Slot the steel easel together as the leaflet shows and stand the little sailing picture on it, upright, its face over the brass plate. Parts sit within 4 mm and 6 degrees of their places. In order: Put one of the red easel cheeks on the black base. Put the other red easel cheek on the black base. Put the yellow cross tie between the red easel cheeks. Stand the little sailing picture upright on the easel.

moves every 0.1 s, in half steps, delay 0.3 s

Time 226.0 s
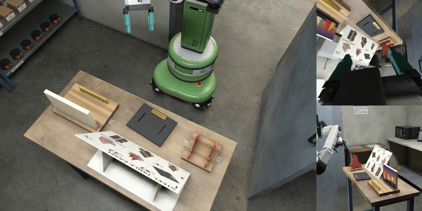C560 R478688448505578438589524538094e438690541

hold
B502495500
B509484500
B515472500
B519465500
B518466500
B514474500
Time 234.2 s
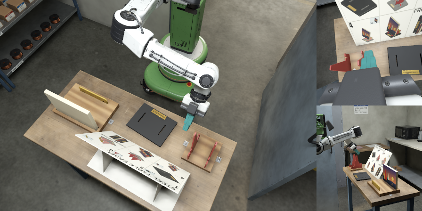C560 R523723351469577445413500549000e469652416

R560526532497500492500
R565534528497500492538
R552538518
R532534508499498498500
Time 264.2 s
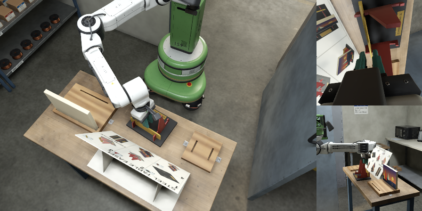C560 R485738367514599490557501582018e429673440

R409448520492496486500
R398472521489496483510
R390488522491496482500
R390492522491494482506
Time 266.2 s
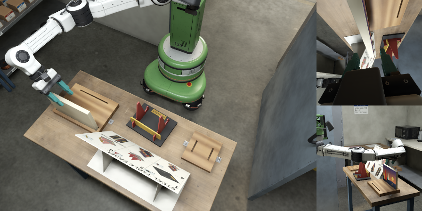C560 R401720385551582472548500588055e412682472

R500518500500500500491
R500540500500500500483
R500560500
R500564500500500500481
R501556502
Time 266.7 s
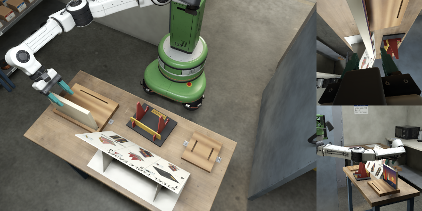C560 R401723385550582473548500588055e412684472

R503540500
R500522500
hold
hold
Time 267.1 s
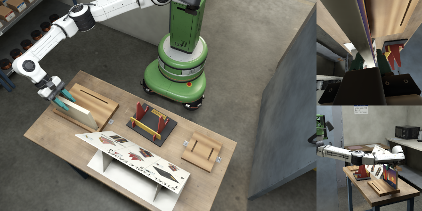C560 R401735385551582473548500588036e413690472

R500498500500500500463
hold
hold
hold
hold
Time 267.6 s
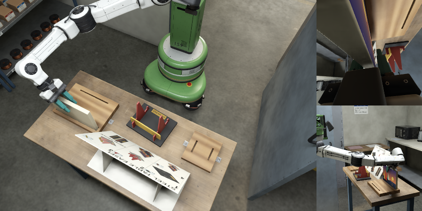C560 R401737384551582473548500588036e413691472

hold
hold
hold
R501476502
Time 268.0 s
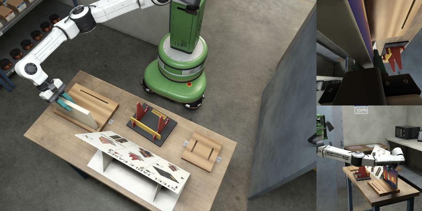C560 R401736384551582473548500588022e413691472

R501448502
R504416502
R512404506
R541422524504502499500
R573452539508504497500
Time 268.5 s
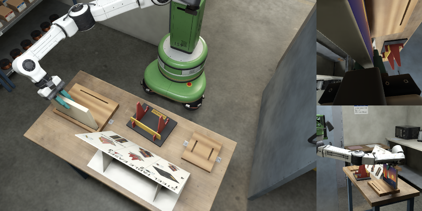C560 R401727385551582473548500588022e412686473

R592480550509506493500
R599494552508506491500
R600500554509504493500
R602500553509504493500
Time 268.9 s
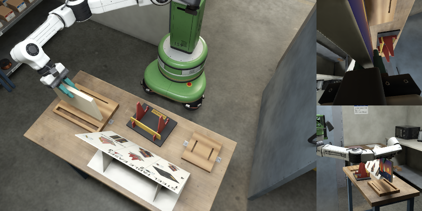C560 R414716391551582475551495586022e409683484

R602500550509506493500
R604502543508506494500
R606502526508504494500
R610502508508502494500
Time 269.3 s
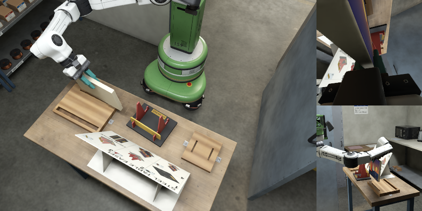C560 R435716402554581478554487583022e408687496

R607500485505502496500
R605500466503502498500
R599500448
R593500438
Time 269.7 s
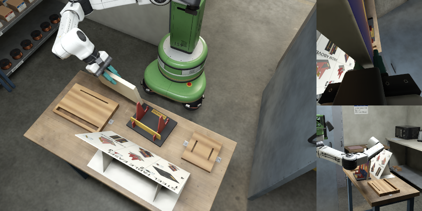C560 R458716404556581480556482581022e408689495

R587500433
R587502433
R581510435
R567520440
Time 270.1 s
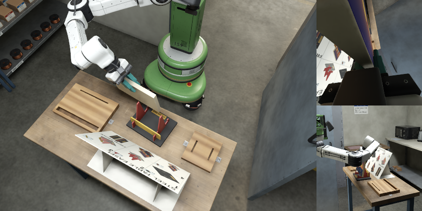C560 R477717392556581481556480581022e411687477

R541530455
R518534471
R503522488
hold
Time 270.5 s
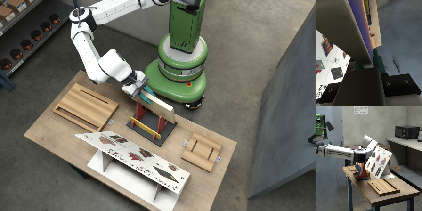C560 R491721380556581481556480581022e417687461

R500500500
hold
hold
R498500501
R498504501
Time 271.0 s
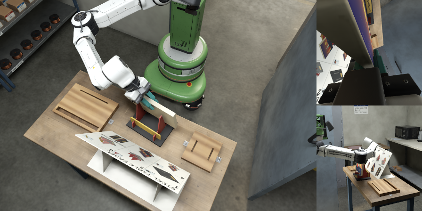C560 R492724378556580480556481581022e418689460

R497508500
R499510498
R500510500
R501510502
R500510503
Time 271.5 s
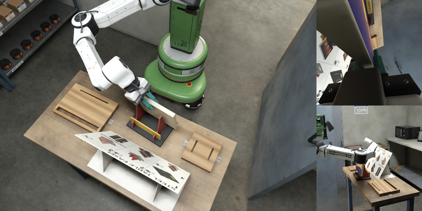C560 R492726378556580480556481581022e418690460

R501510504
R502510503
R501510502
R501510502
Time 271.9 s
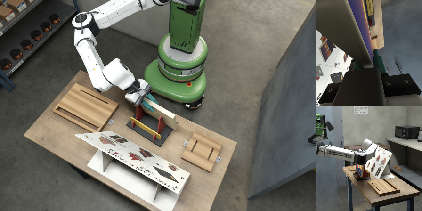C560 R492728378556580481556480581022e418691461

R501510502
hold
R500498500
hold
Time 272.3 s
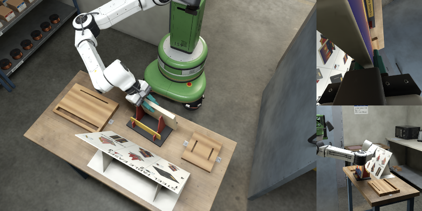C560 R492730379556580480556480581022e418693461

hold
hold
hold
hold
R500500500500500500522
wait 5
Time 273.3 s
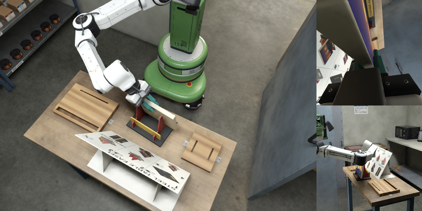C560 R492730379556580481556480581022e418693461

hold
hold
hold
hold
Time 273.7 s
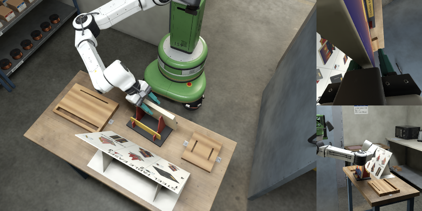C560 R492730379556580481556480581044e418693461

R489478506500500500503
R477456510500500500509
R464432513
R458420515500500500514
R454412516
R457418516500500500509
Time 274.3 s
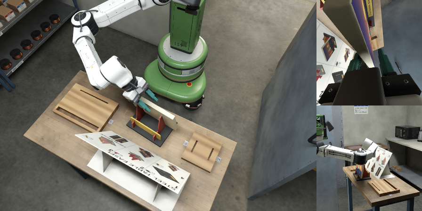C560 R488722380556580480556481581044e416688464

R466434511
R476454508
R488476504
hold
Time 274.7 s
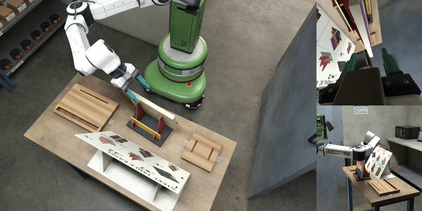C560 R479706384556580480556481581060e413680468

hold
hold
hold
hold
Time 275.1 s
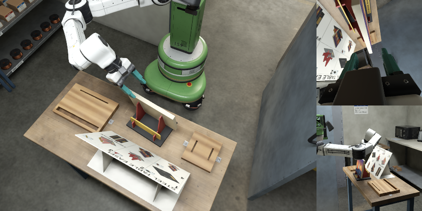C560 R477703384556580480556481581060e413678469

hold
hold
hold
hold
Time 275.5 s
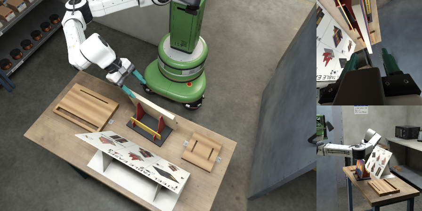C560 R477703384556580480556481581060e413678469

hold
hold
hold
hold
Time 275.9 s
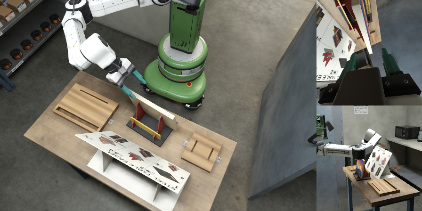C560 R477703384556580480556481581060e413678469

done
